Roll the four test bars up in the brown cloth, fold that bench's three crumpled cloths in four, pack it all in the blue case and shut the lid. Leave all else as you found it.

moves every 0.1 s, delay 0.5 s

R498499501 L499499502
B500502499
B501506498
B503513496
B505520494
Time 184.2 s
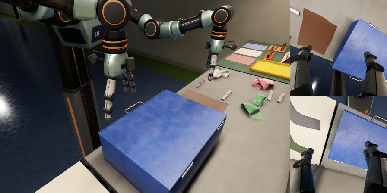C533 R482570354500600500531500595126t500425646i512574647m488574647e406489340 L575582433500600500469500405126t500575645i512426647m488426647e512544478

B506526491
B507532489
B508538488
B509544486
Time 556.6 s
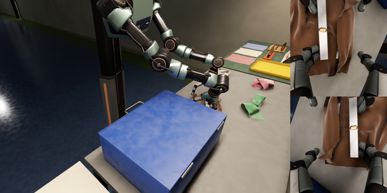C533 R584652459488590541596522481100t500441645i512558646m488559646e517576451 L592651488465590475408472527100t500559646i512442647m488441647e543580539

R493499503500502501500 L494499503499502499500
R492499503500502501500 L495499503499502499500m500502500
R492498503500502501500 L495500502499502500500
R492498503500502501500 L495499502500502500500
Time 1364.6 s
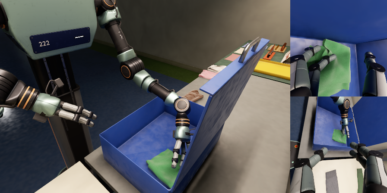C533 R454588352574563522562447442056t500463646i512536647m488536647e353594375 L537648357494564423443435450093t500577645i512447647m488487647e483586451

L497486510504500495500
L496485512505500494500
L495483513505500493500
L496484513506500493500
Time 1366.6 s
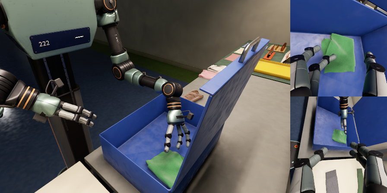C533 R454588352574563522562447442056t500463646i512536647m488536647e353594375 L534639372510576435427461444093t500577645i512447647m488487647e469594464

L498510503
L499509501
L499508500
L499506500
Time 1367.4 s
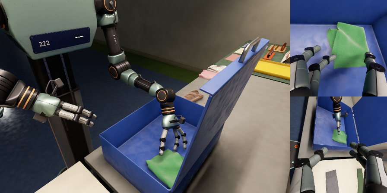C533 R454588352574563522562447442056t500463646i512536647m488536647e353594375 L532650378515577438420473447093t500577645i512447647m488487647e465595467

L499502501
L498501503
L497500505
L497500506
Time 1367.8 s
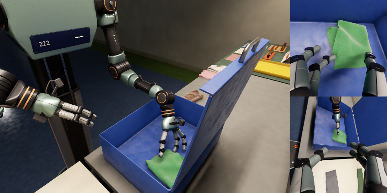C533 R454588352574563522562447442056t500463646i512536647m488536647e353594375 L532653378515577438420473447093t500577645i512447647m488487647e465595467

L496500507
L496500507
L496499507
L496499507
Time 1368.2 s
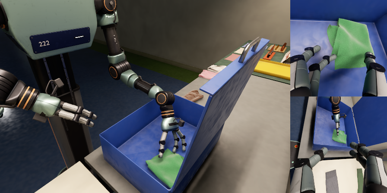C533 R454588352574563522562447442056t500463646i512536647m488536647e353594375 L531653379515577438420473447093t500577645i512447647m488488647e464595468

L496499507
L497499506
L496499506
L495499506
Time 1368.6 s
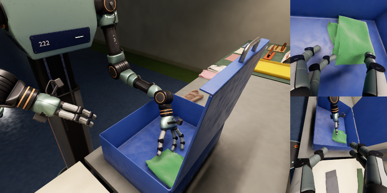C533 R454588352574563522562447442056t500463646i512536647m488536647e353594375 L530654381515577438420473447093t500577645i512447647m488488647e463595470

L495499506
L496499506
L496499506
L495500506
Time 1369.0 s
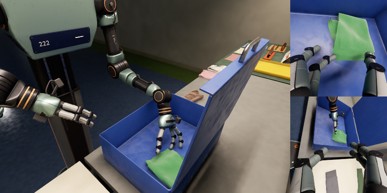C533 R454588352574563522562447442056t500463646i512536647m488536647e353594375 L528654384515577438420473447093t500577645i512447647m488488647e461595473

L495499506
Lm500499500
hold
hold
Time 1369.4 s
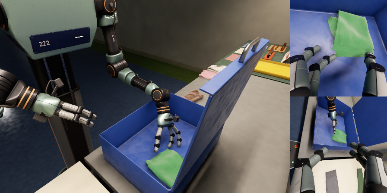C533 R454588352574563522562447442056t500463646i512536647m488536647e353594375 L527654386515577438420473447093t500577645i512447647m488488647e460596475

hold
hold
L501495500501500498500
L502492498501499497500
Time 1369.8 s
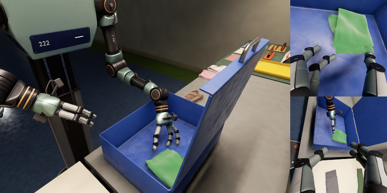C533 R454588352574563522562447442056t500463646i512536647m488536647e353594375 L526654387515577438420473447094t500577645i512447647m488487647e459596477

L503491496501499497500
L503491494501500497500
L504492491
L505494489500500499500
L506495489
L504497490
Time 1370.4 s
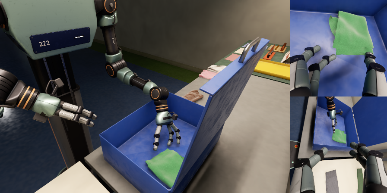C533 R454588352574563522562447442056t500463646i512536647m488536647e353594375 L527651387518577439419476446094t500577645i512447647m488487647e458596476

L503500492
L501503495
L501505497
L501506498
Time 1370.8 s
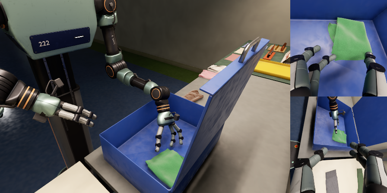C533 R454588352574563522562447442056t500463646i512536647m488536647e353594375 L529649382519577439419478446094t500577645i512447647m488487647e459596471

L500506499
L499505499
L499504500
L500503501
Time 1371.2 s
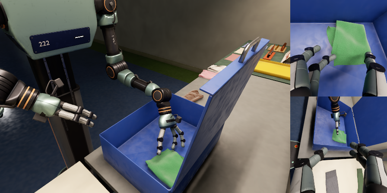C533 R454588352574563522562447442056t500463646i512536647m488536647e353594375 L530650379519577439419478446094t500577645i512447647m488487647e461595468

L500504501
L499504501
hold
hold
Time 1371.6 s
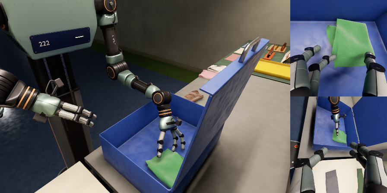C533 R454588352574563522562447442056t500463646i512536647m488536647e353594375 L530653379519577439419478446094t500577645i512447647m488487647e461595467

L498502502
L497501503
L496501504
L495501506
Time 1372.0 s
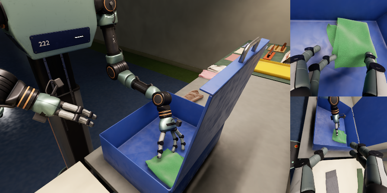C533 R454588352574563522562447442056t500463646i512536647m488536647e353594375 L530654379520577439419478446093t500577645i512447647m488488646e461595467

L495501507
L495501507
L496501506
L496501506
L496501507
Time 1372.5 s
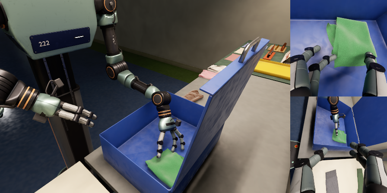C533 R454588352574563522562447442056t500463646i512536647m488536647e353594375 L530654380519577439419478446093t500577645i512447647m488488646e460596468

L495501507
L495500507
L495500507
L496501507
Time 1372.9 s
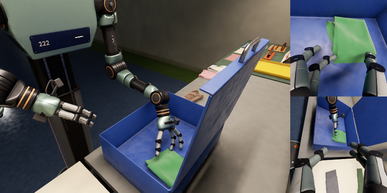C533 R454588352574563522562447442056t500463646i512536647m488536647e353594375 L528654382519577439419478446093t500577645i512447647m488488646e459596470

L496501506
hold
hold
hold
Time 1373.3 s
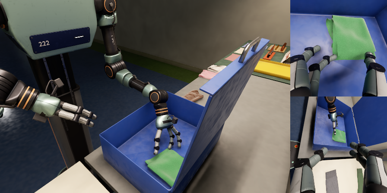C533 R454588352574563522562447442056t500463646i512536647m488536647e353594375 L527654384519577439419478446093t500577645i512447647m488488646e457596472

L499497502
L500494502
L501492502
L502492501
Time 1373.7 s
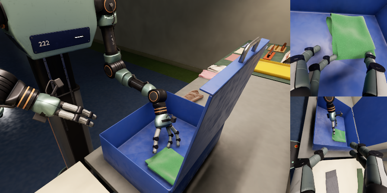C533 R454588352574563522562447442056t500463646i512536647m488536647e353594375 L526654385519577439419478446093t500577645i512447647m488488646e457596474

L505493501
L509495501
L512496501
L512497501
L511498499
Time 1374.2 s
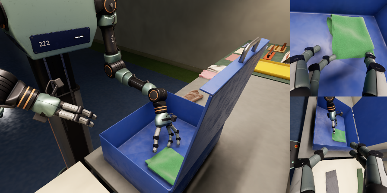C533 R454588352574563522562447442056t500463646i512536647m488536647e353594375 L526652386519577439419478446093t500577645i512447647m488487647e457596474

L509501498
L507502495
L506504494
L506504494
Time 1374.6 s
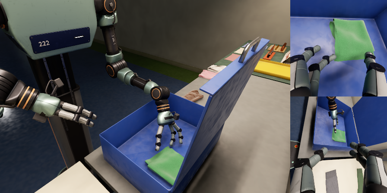C533 R454588352574563522562447442056t500463646i512536647m488536647e353594375 L530650386519577439419478446094t500577645i512447647m488487647e461595474

L505504494
L501503494
L498501495
L496501496
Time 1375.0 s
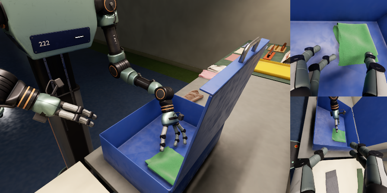C533 R454588352574563522562447442056t500463646i512536647m488536647e353594375 L534651384519577439419478446094t500577645i512447647m488487647e464595472

L495501496
L495500496
L496500496
L496499496
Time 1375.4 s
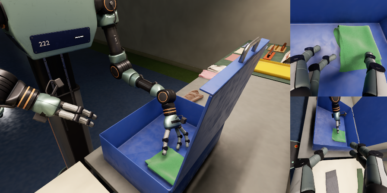C533 R454588352574563522562447442056t500463646i512536647m488536647e353594375 L536653381519577439419478446094t500577645i512447647m488487647e466595469

L496499496
L495499497
L496499497
L497500498
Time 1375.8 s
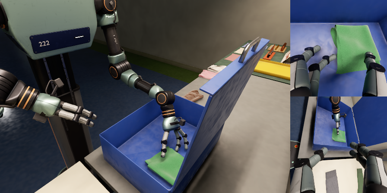C533 R454588352574563522562447442056t500463646i512536647m488536647e353594375 L534654379519577439419478446094t500577645i512447647m488487647e464595467

L498501499
L499501500
Lm500501500
hold
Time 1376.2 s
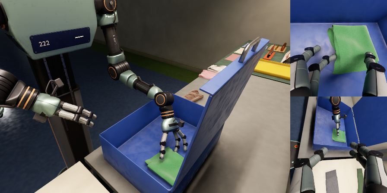C533 R454588352574563522562447442056t500463646i512536647m488536647e353594375 L532654378519577439419478446094t500577645i512447647m488487647e463595466

hold
L498501502
L498501503m500500501
L497501504
L497501506
L497501507m500499501
L497501507
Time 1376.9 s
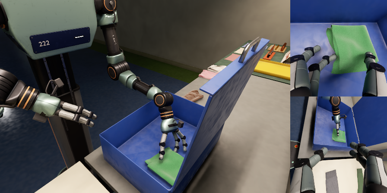C533 R454588352574563522562447442056t500463646i512536647m488536647e353594375 L532654377519577439419478446093t500577645i512447647m488487646e463595465

L497501507m500496500
L497501508m500495500
L497501508m500494500
L497500507m500494500
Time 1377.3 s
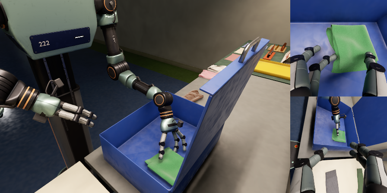C533 R454588352574563522562447442056t500463646i512536647m488536647e353594375 L532654378519577439419478446093t500577645i512447647m488488647e462595467

L498500505m500494501
Lm500496502
Lm500497503
Lm500501503
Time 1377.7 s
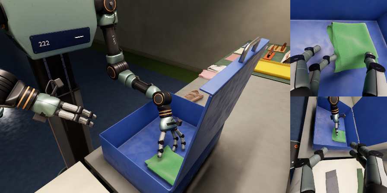C533 R454588352574563522562447442056t500463646i512536647m488536647e353594375 L531654380519577439419478446093t500577645i512447647m488487646e461595469

Lm500503502
L501499500m500502502
L503498500m500502501
L505498498m500500501
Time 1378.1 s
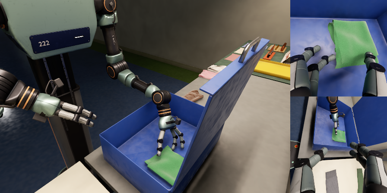C533 R454588352574563522562447442056t500463646i512536647m488536647e353594375 L530654382519577439419478446094t500577645i512447647m488486646e461595470

L506498496m500498499
L505498496
L504499496
L501499495
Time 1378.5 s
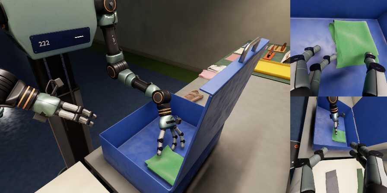C533 R454588352574563522562447442056t500463646i512536647m488536647e353594375 L531653382519577440419478446092t500577645i512447647m488489648e462595470

L498499495
L496499496
L496499496
L496499496
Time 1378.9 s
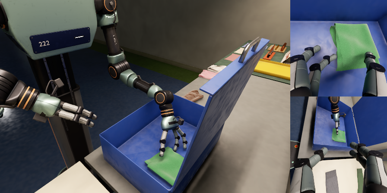C533 R454588352574563522562447442056t500463646i512536647m488536647e353594375 L533653380519577439419478446093t500577645i512447647m488488647e464595468

L496500497
L496500497
L496499496
L496499496
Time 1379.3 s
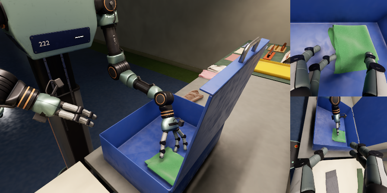C533 R454588352574563522562447442056t500463646i512536647m488536647e353594375 L532653378519577439419478446093t500577645i512447647m488487647e463595466

L497501498
L498502500
L499502500
L499503500m500500499
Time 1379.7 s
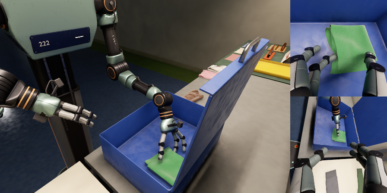C533 R454588352574563522562447442056t500463646i512536647m488536647e353594375 L531653376519577439419478446093t500577645i512447647m488487647e462595465

hold
Lm500499500
Lm500498501
L498501501m500497503
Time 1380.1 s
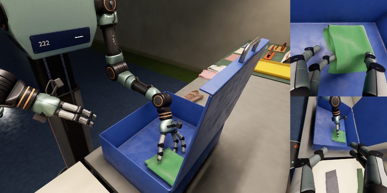C533 R454588352574563522562447442056t500463646i512536647m488536647e353594375 L531654375520577439419478446093t500577645i512447647m488487647e462595464

L498501502
L498502503m500498503
L498502504m500498503
L498502506m500497503
L497503507m500496501
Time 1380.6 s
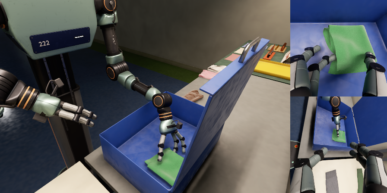C533 R454588352574563522562447442056t500463646i512536647m488536647e353594375 L531654375520577439419478446093t500577645i512447647m488487646e462595464

L497503508
L496503508m500494498
L496502508m500493498
L496502508m500492498
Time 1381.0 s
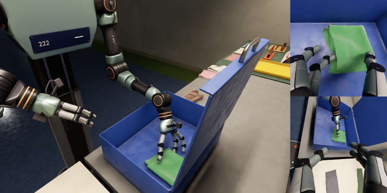C533 R454588352574563522562447442056t500463646i512536647m488536647e353594375 L530653376520577439419478446093t500577645i512447647m488488648e461595465

L497501507m500493500
L497501507m500499502
L498501506m500502502
L498501505m500504503
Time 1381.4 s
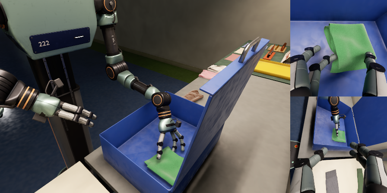C533 R454588352574563522562447442056t500463646i512536647m488536647e353594375 L529654378519577439419478446094t500577645i512447647m488487645e460595467

Lm500506502
Lm500507502
hold
Lm500504500
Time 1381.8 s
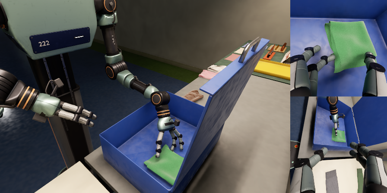C533 R454588352574563522562447442056t500463646i512536647m488536647e353594375 L529654380520577439419478446094t500577645i512447647m488485645e460596469

L497503501m500501498
L498503503m500497497
L498502505m500492498
L499501506m500491498
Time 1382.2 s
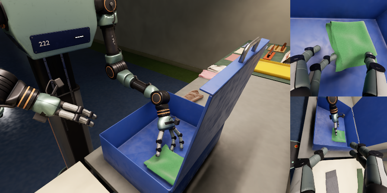C533 R454588353574563522562447442056t500463646i512536647m488536647e353594375 L529653381520577439419479446092t500577645i512447647m488489648e459596469

L500499506m500494500
L501499506m500498502
L501499506m500501502
L499499505
L498500506
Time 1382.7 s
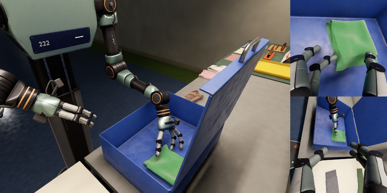C533 R454588352574563522562447442056t500463646i512536647m488536647e353594375 L529654382519577439419478446093t500578645i512447647m488488645e459596471

L497500506m500500502
L497500506m500499503
L496500506m500498503
L497500506m500496503
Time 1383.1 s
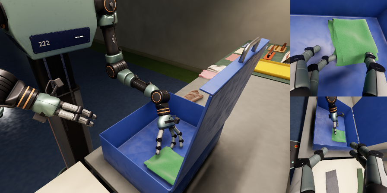C533 R454588352574563522562447442056t500463646i512536647m488536647e353594375 L529654384519577439419478446093t500577645i512447647m488487645e460596472

Lm500495502
Lm500493501
Lm500492500
Lm500491499
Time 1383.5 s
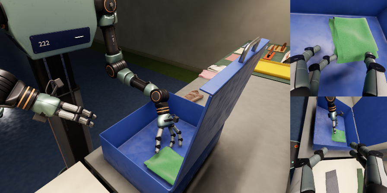C533 R454588352574563522562447442056t500463646i512536647m488536647e353594375 L528654386519577439419478446093t500577645i512447647m488489647e459596474

L499500502m500490498
L500497503m500492499
L501494503m500495501
L501493503m500502502
